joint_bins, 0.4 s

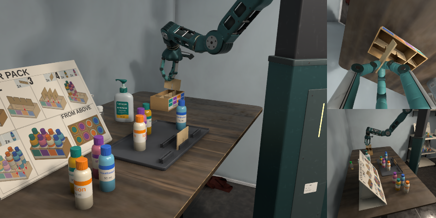R joints -27 34 71 -36 -82 -107, 591 196 128, 14 10 -98, -71 70 -3, 0, tips 0 -11 153, 6 4 151, -6 4 151. Torso joints 699. Base. Camera -836 677 398, 92 -29 -27, -30 -95 1

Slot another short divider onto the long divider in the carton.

126 124 123 122 135 138 0 128 128 128 128 128 128 128 128 128 128 128 128 128
